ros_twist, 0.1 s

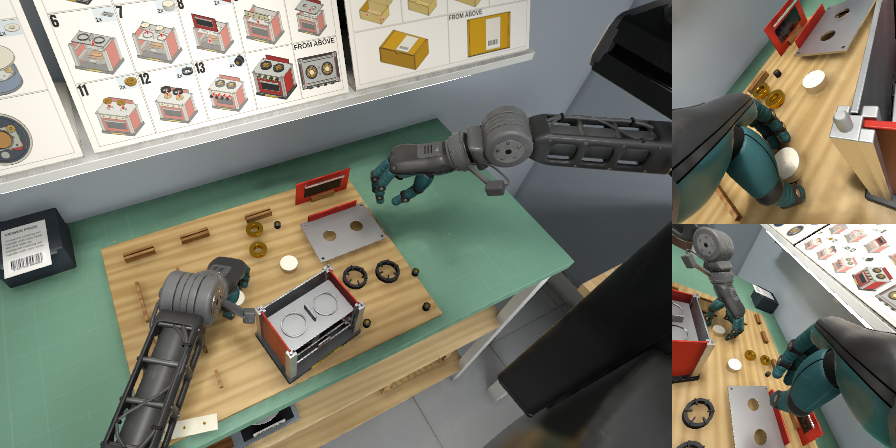R 471 -192 212, 18 20 -96, 62 74 27, 15, tips 15 32 125, 24 62 125, 7 62 125, -10 40 66. L 525 107 25, 1 -1 -100, -76 65 -2, 54, tips 15 -12 124, 24 -81 126, 7 -81 125, -10 -40 66. Base. Camera 113 222 798, 48 -39 -79, -55 -83 9

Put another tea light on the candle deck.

right_twist: {linear: {x: 0.000, y: 0.000, z: 0.000}, angular: {x: 0.00, y: 0.00, z: 0.00}}
right_gripper: {position: 0.015}
right_thumb: {thumb_x: 0.000, thumb_y: 0.000, thumb_z: 0.000}
right_index: {index_x: 0.000, index_y: 0.000, index_z: 0.000}
right_middle: {middle_x: 0.000, middle_y: 0.000, middle_z: 0.000}
right_ring: {ring_x: 0.000, ring_y: 0.000, ring_z: 0.000}
left_twist: {linear: {x: 0.000, y: 0.000, z: 0.000}, angular: {x: 0.00, y: 0.00, z: 0.00}}
left_gripper: {position: 0.052}
left_thumb: {thumb_x: -0.001, thumb_y: -0.037, thumb_z: 0.001}
left_index: {index_x: 0.000, index_y: 0.026, index_z: 0.000}
left_middle: {middle_x: 0.000, middle_y: 0.026, middle_z: 0.000}
left_ring: {ring_x: 0.000, ring_y: 0.000, ring_z: 0.000}
cmd_vel: {linear: {x: 0.000, y: 0.000}, angular: {z: 0.00}}
